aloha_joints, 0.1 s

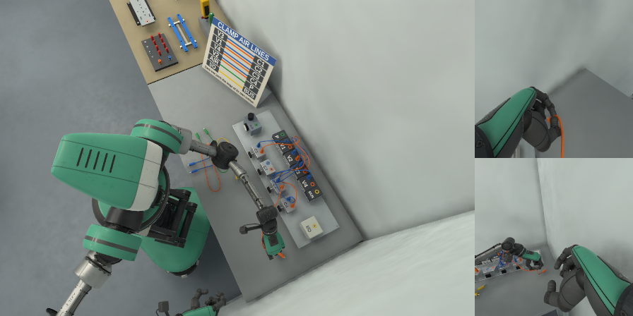R joints 77 109 -58 128 136 -40 13, 415 -258 321, 7 70 -71, 98 9 19, 13, tips 17 27 107, 17 67 108, 6 43 74, -10 41 66, -22 39 60. L joints 64 13 -51 79 55 -71 -4, 575 -57 96, -4 -4 -100, -60 80 -1, 0, tips 18 -38 106, 20 -52 108, 7 -45 63, -10 -43 56, -22 -42 51. Torso joints 231. Base. Camera 480 -200 1425, -9 35 -93, 96 26 0
[1.115, 0.220, -0.882, 1.383, 0.965, -1.247, -0.074, 0.00, 0.018, -0.038, 0.106, 0.020, -0.052, 0.108, 0.007, -0.045, 0.063, -0.010, -0.043, 0.056, -0.022, -0.042, 0.051, 1.352, 1.903, -1.004, 2.226, 2.369, -0.693, 0.225, 0.14, 0.017, 0.027, 0.107, 0.017, 0.067, 0.108, 0.006, 0.043, 0.074, -0.010, 0.041, 0.066, -0.022, 0.039, 0.060, 0.231, 0.000, 0.000, 0.000]

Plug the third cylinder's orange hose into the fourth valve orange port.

[1.050, 0.267, -0.875, 1.415, 0.981, -1.213, -0.108, 0.00, 0.019, -0.050, 0.100, 0.021, -0.041, 0.101, 0.007, -0.044, 0.063, -0.010, -0.043, 0.055, -0.022, -0.042, 0.051, 1.352, 1.903, -1.004, 2.226, 2.369, -0.693, 0.225, 0.14, 0.017, 0.026, 0.107, 0.017, 0.067, 0.107, 0.006, 0.043, 0.074, -0.010, 0.040, 0.066, -0.022, 0.039, 0.060, 0.231, 0.000, 0.000, 0.000]
